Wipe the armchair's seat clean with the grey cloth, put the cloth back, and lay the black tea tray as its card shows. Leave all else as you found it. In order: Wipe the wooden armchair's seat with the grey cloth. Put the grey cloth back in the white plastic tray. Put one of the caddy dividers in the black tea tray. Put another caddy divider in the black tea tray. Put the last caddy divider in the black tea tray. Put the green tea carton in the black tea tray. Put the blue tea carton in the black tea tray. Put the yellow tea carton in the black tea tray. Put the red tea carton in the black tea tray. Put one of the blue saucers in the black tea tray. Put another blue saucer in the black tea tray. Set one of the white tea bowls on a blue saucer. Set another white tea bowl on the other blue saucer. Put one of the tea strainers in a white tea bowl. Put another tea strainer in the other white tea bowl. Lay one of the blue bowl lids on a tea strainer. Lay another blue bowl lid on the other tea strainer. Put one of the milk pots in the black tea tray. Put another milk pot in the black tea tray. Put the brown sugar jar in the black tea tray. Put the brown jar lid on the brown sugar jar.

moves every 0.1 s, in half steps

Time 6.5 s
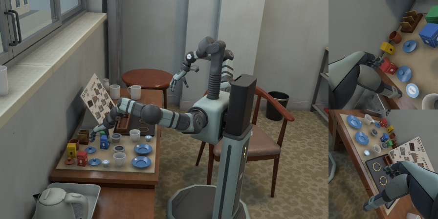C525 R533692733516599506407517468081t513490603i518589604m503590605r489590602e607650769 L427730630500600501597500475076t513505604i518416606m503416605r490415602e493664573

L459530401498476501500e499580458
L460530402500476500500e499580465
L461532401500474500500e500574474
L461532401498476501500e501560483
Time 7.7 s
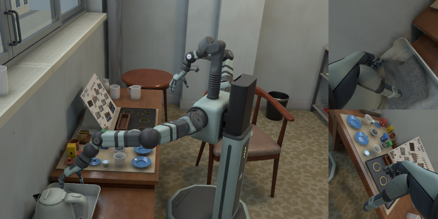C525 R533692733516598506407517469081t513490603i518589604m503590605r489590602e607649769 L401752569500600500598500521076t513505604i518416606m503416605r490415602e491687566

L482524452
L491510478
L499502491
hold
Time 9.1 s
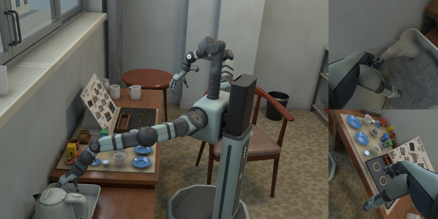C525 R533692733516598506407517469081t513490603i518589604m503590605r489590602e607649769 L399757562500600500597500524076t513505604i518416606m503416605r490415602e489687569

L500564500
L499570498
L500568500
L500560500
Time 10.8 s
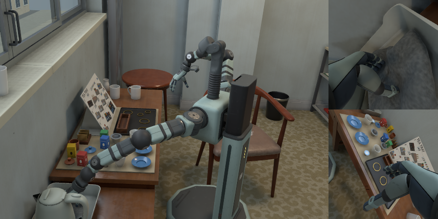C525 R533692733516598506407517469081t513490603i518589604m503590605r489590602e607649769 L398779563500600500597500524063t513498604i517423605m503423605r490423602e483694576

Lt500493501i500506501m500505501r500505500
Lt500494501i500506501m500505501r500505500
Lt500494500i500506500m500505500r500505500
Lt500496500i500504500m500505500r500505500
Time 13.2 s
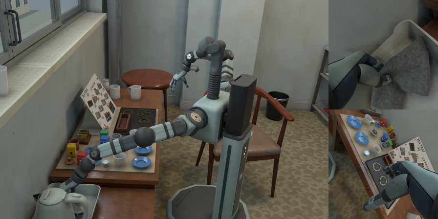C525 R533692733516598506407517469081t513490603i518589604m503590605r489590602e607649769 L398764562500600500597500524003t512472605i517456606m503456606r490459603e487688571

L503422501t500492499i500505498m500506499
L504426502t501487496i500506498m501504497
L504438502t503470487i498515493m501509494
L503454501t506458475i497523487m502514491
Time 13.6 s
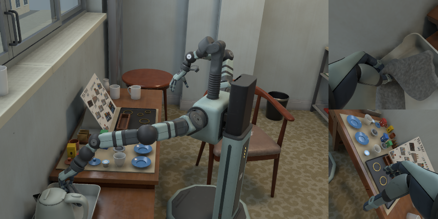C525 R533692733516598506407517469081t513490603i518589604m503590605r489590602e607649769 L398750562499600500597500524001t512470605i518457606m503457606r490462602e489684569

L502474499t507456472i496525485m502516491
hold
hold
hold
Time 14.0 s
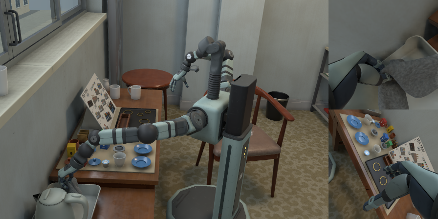C525 R533692733516598506407517469081t513490603i518589604m503590605r489590602e607649769 L398747562500600500597500524000t513469605i518457606m503457606r490462602e489683569

Li496526485
hold
L504488510499502498500
L506474525499508498500
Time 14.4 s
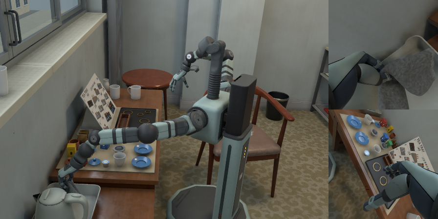C525 R533692733516598506407517468081t513490603i518589604m503590605r489590602e607649769 L398747562500600500597500524000t513469605i518457606m503457606r490462602e489682569

L510456546498514497500
L515442561498520494500
L520430573496526493500
L524428579495530492500
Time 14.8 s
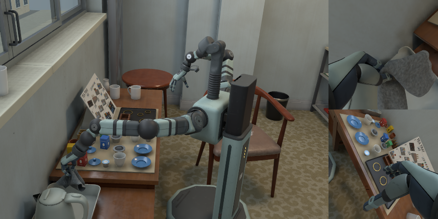C525 R533692733516598506407517469081t513490603i518589604m503590605r489590602e607649769 L401735574503600497599497510000t513469605i518458606m503458606r490462602e490676570

L529432579494532490500
L531436580492534491500
L535440577493534493500e503468517
L541444576493536493500
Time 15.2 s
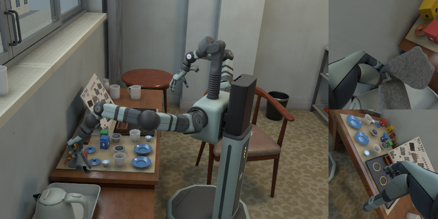C525 R533692733516598506407517469081t513490603i518589604m503590605r489590602e607650769 L407722590508599490599491486000t513469605i518458606m503458606r490462602e491668573

L546448577492536491500
L552450578491534494500
L557456580490534495500
L562460576490534495500
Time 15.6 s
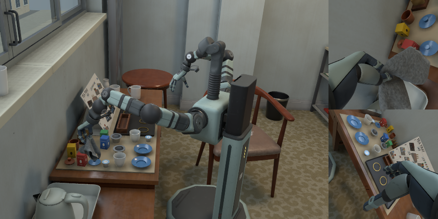C525 R533692733516598506407517469081t513490603i518589604m503590605r489590602e607650769 L417713606509598481592485463000t513469605i518458606m503458606r490462602e493661576

L568466578492532495500
L575472573493528497500
L579478569493520497500
L580482563496512498500e508486502
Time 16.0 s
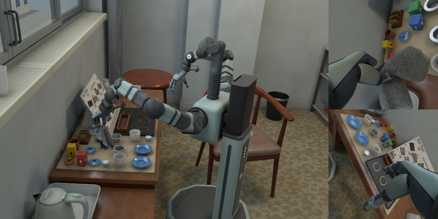C525 R533692733516598506407517468081t513490603i518589604m503590605r489590602e607650769 L432707621506596473582480447000t514469605i518457606m503458606r490462602e496656577

L571488552
L554496537
L536500523
hold
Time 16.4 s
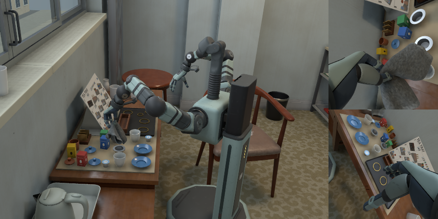C525 R533692734516598506407517468081t513490603i518589604m503590605r489590602e607650769 L444706630506596473581479445000t514469605i518457606m503458606r490462602e497654577

L506498501
hold
hold
hold
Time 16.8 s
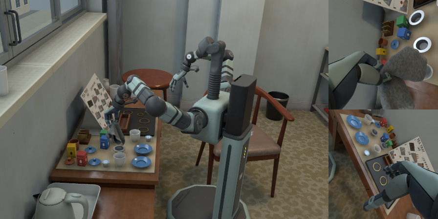C525 R533692734516598506407517468081t513490603i518589604m503590605r489590602e607650769 L444706630506596473581479445000t514469605i518457606m503458606r490462602e498654577

hold
B498498499
B493492494
B484483486
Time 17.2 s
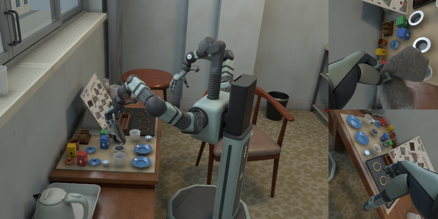C525 R535692734517598506407518469081t513490603i518589604m503590605r489590602e609650769 L445706631507596473581479445000t514469605i518457606m503458606r490462602e499654578

B475473479
B467465472
B461459468
B457455464
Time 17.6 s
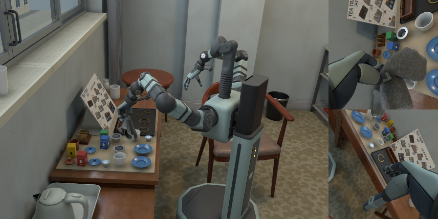C525 R559692743517599504404517476081t513490603i518589604m503590605r489590602e636650772 L462705647504596472576479439000t514469605i518457606m503458606r490462602e511654590

B455452462
B455453462
B457455464
B461459468
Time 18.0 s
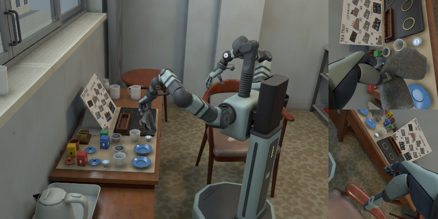C525 R595692751517599502402517487081t513490603i518589604m503590605r489590602e674650772 L488705667501596472569479431000t514469605i518457606m503458606r490462602e530654605

B467465472
B474473478
B483482485
B492491493
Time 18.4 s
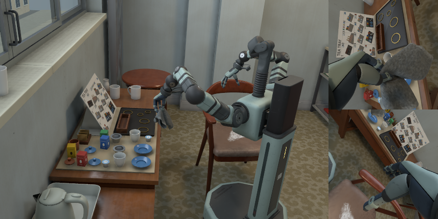C525 R618692755517599501402517493081t513490603i518589604m503590605r489590602e698650770 L505705677499596472564479426000t514469605i518457606m503458606r490462602e543654613

B499497494
B502498487
B502495474
B502492462
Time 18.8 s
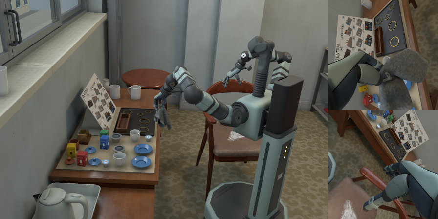C525 R621692757518598501402518497081t513490603i518589604m503590605r489590602e703650769 L505706684499596472561479424000t514469605i518457606m503458606r490462602e542654618

B503490452
B504488442
B504487434
B504485428
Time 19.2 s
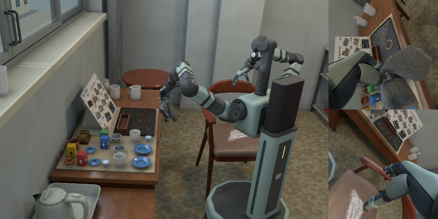C525 R639692764517598498402517513081t513490603i518589604m503590605r489590602e721650763 L513706711494596473548479415000t514469605i518457606m503459606r490462602e538654640

B505484423
B505484420
B505484419
B504484419
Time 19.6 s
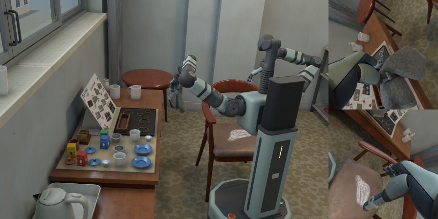C525 R665692769516598494408517535081t513490603i518589604m503590605r489590602e744650750 L530706746488596475528479406000t514468605i518457606m503459606r490462602e538654672

B505484421
B504485425
B504486432
B504488439
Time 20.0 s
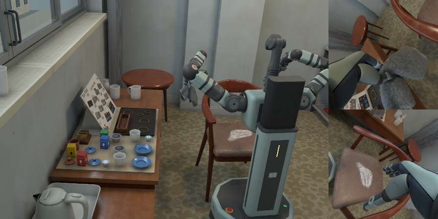C525 R688692769515599491416517552081t513490603i518589604m503590605r489590602e764650732 L551706772483596477509479403000t515468605i518457606m503459606r490462602e545654701

B504490448
L499500498 B503492458
B502494470
B501496481
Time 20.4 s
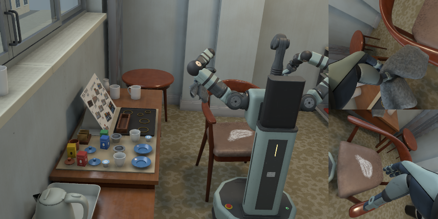C525 R705692766513599489425517564081t513490603i518589604m503590605r489590602e773650720 L570706790480596480494479402000t515468605i518457606m503459606r490462602e552654717

hold
hold
hold
hold
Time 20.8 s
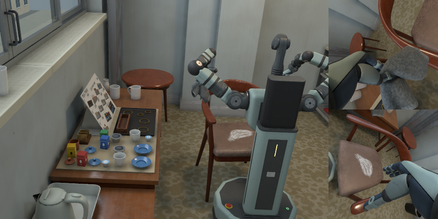C525 R706692765513599489426517565081t513490603i518589604m503590605r489590602e774650719 L572706791480596481493479403000t515468605i518457606m503459606r490462602e553654719

hold
hold
hold
L524502497
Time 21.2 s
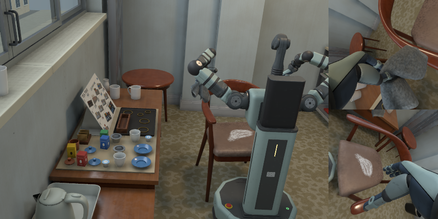C525 R706692765513598489426517565081t513490603i518589604m503590605r489590602e774650719 L572706791480596481493479403000t515468605i518457606m503459606r490462602e553654719

L549504495
L578510493500504500500
L595516492499508498500
L603526492496512498500
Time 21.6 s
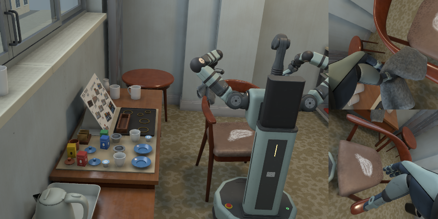C525 R706692765513598489426517565081t513490603i518589604m503590605r489590602e774650719 L586708790479596481490478403000t515468605i518457606m503459606r490462602e557650722

L602534490493514497500
L600542489493516497500
L597548489493518497500
L593556486493520497500e541498557
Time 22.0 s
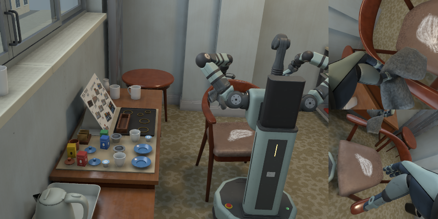C525 R706692765513598489426517565081t513490603i518589604m503590605r489590602e774650719 L607717788478595478479474406000t515468605i518457606m503459606r490462602e566645731

L585564484493520497500e540506560
L575574481492520498500e540514560
L567580479492520498500e541520562
L557588478492518498500
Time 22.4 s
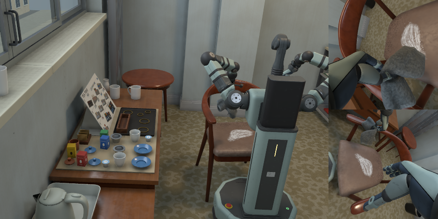C525 R706692765513598489426517565081t513490603i518589604m503590605r489590602e774650719 L623732785476594476466468411000t515468605i518457606m503459606r490462602e575647744

L546594476494518499500i496527484
L531598474494516499500
L520600471494514499500
L507600470496510500500
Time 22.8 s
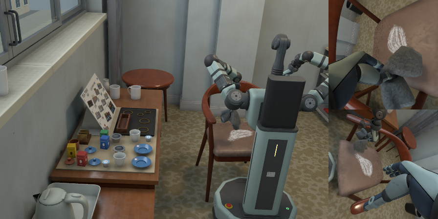C525 R706692765513599489426517565081t513490603i518589604m503590605r489590602e774650719 L631752780474593474456464418000t515468605i518456606m503459606r490462602e582655756

L500594469498506501500e510564546
L493574474e501556532
L490552480
L494526490
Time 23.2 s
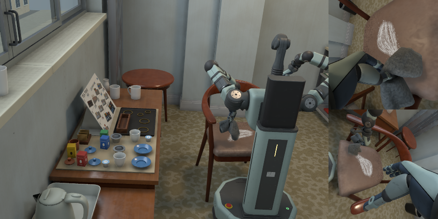C525 R706692765513599489426517565081t513490603i518589604m503590605r489590602e774650719 L630769775473593474454463419000t515468605i518456606m503459606r490462602e584666764

L500508496
hold
hold
hold
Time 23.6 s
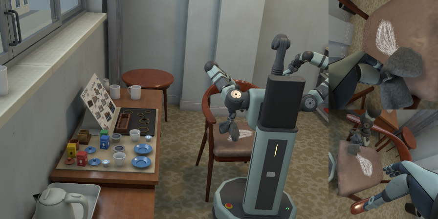C525 R706692765513599489426517565081t513490603i518589604m503590605r489590602e774650719 L630770774473593474454464419000t515468605i518456606m503459606r490462602e584667764

hold
L497498499
L496500500
hold
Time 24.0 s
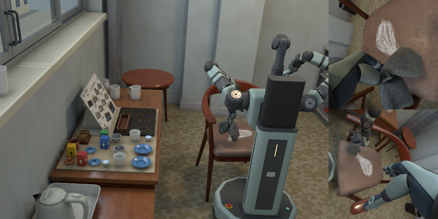C525 R706692765513599489426517565081t513490603i518589604m503590605r489590602e774650719 L629770774473593474454464419000t515468605i518456606m503459606r490462602e583667764

hold
hold
hold
hold
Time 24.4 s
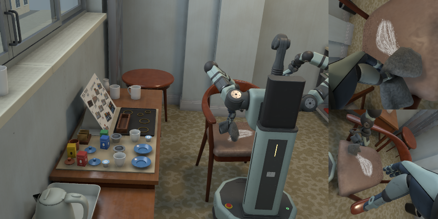C525 R706692765513599489426517565081t513490603i518589604m503590605r489590602e774650719 L629770774473593474454464419000t515468605i518456606m503459606r490462602e583667764

hold
hold
hold
hold
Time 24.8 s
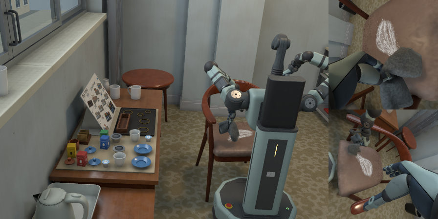C525 R706692765513599489426517565081t513490603i518589604m503590605r489590602e774650719 L629770774473593474454464419000t515468605i518456606m503459606r490462602e583667764

hold
hold
L499502498
L500520500502502499500
L498542501
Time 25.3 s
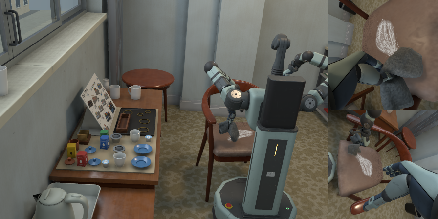C525 R706692765513599489426517565081t513490603i518589604m503590605r489590602e774650719 L629771775473593474454464419000t515468605i518456606m503459606r490462602e583668765

L497560502
L498570504503500501500
L498576504504500500500
L497576502
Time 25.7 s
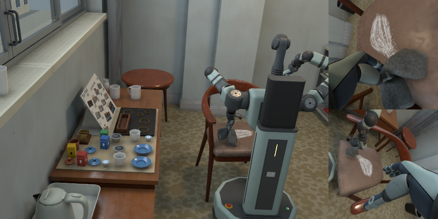C525 R706692765513599489426517565081t513490603i518589604m503590605r489590602e774650719 L629786776473593476454465418000t515468605i518456606m503459606r490462602e586679769

L498572501e503566512
L498568501503502501500
L499560498
L499548498502500499500
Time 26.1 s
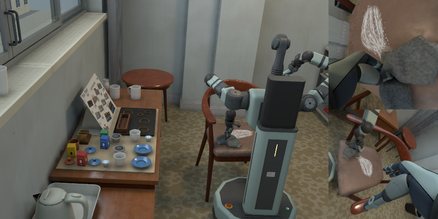C525 R706692765513599489426517565081t513490603i518589604m503590605r489590602e774650719 L629800776473593477453466418000t515468605i518456606m503459606r490462602e587692771

L499534498
L497524499
L499514498
hold
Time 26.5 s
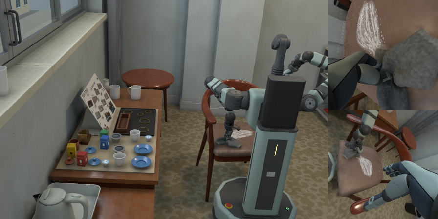C525 R706692765513599489426517565081t513490603i518589604m503590605r489590602e774650719 L629805776473594477453467418000t515468605i518456606m503459606r490462602e588696772

hold
hold
L526508507502500492500
L556508517505500485500
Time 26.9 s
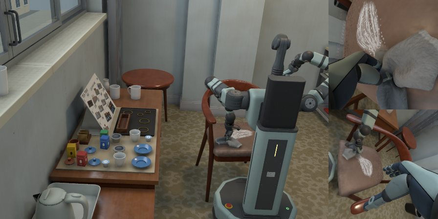C525 R706692765513599489426517565081t513490603i518589604m503590605r489590602e774650719 L631805777475594478453468418000t515468605i518456606m503460606r490462602e588696772

L574506524506498480500
L582504524508498479500e520526506
L584506525508498476500e521532503
L584506525508498476500e521532503
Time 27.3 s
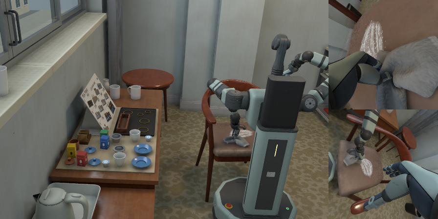C525 R706692765513599489426517565081t513490603i518589604m503590605r489590602e773650719 L645805782487597482450477416000t515468605i518456606m503460605r490462602e593700773

L584506525508498476500
L584508525508500476500
L584510525508500476500
L583510526507498477500
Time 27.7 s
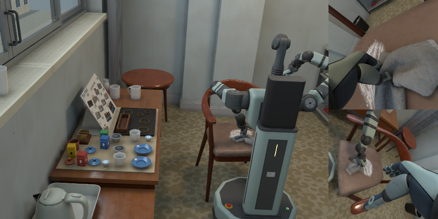C525 R706692765513599489426517565081t513490603i518589604m503590605r489590602e774650719 L665805789505599488448493415000t515468605i518456606m503460605r490462602e599705774

L581510527508498476500
L580512533509498477500
L568512544513500480500e535544495
L555514553516500485500e531542492
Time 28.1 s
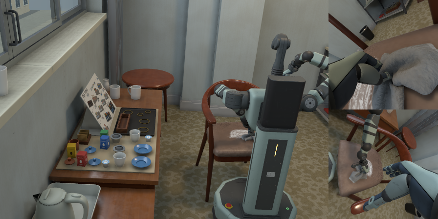C525 R706692765513599489426517565081t513490603i518589604m503590605r489590602e774650719 L679804796518598494449504414000t515467605i518456606m503460605r490462602e606711774

L516514544513498494500
L478514526508498505500
L442514501500500514500
L418514483495502522500
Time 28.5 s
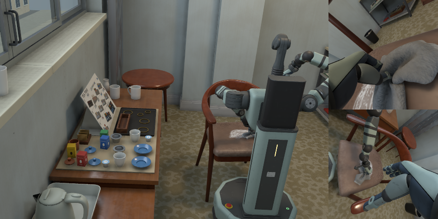C525 R707692765513599489426517565081t513490603i518589604m503590605r489590602e774650719 L680804803519598501450511414000t515467605i519455606m503459605r490463602e606711774

L408514471493502523500
L408512466492500524500
L408512466490500525500
L409512465490500525500e462482496
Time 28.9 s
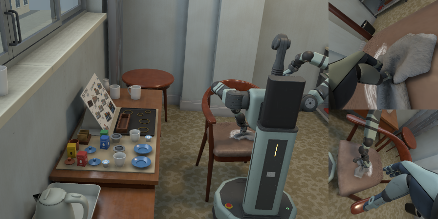C525 R706692765513599489426517565081t513490603i518589604m503590605r489590602e774650719 L663805798504600496449499414000t515467605i519455606m503459605r490463602e599704774

L408510466492502524500
L408508466492502524500
L409508468492500524500
L410506467490500525500
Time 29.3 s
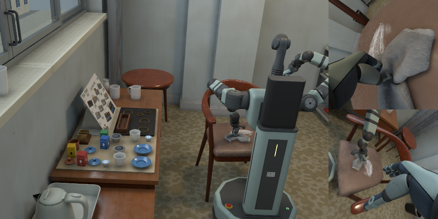C525 R706692765513599489426517565081t513490603i518589604m503590605r489590602e774650719 L647805792489599492449488415000t515467605i519455606m503459606r490463602e592700773

L410506467490500525500
L416506475493502523500
L444504509502502515500
L479504546512502504500e494504499
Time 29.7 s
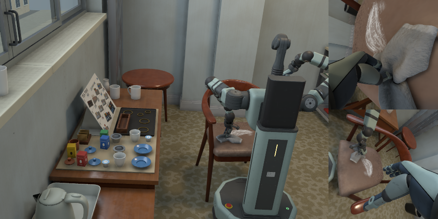C525 R706692765513599489426517565081t513490603i518589604m503590605r489590602e774650719 L630805788474596488452477416000t515467605i519455606m503459606r490463602e588696772

L524506556515500493500e509516504
L556506547512500485500e518524505
L576506535509502480500
L580508530509502477500
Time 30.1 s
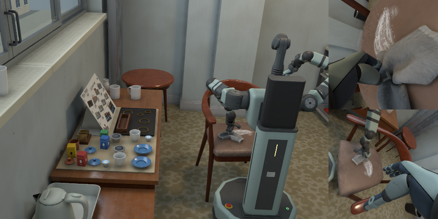C525 R706692765513599489426517565081t513490603i518589604m503590605r489590602e774649719 L639805799482598497450488414000t515467605i518455606m503459606r490463602e591699772

L584508525508500476500
L579508524508500479500
L553510514503500486500
hold
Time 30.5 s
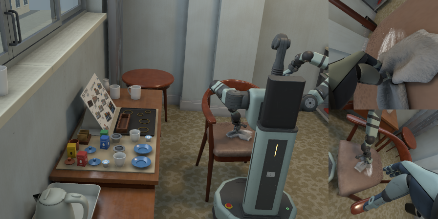C525 R706692765513599489426517565081t513490603i518589604m503590605r489590602e774649719 L654805805495600502449499414000t515467605i518455606m503459606r490463602e597703774

hold
hold
L535512506502502489500
L567512517506502480500
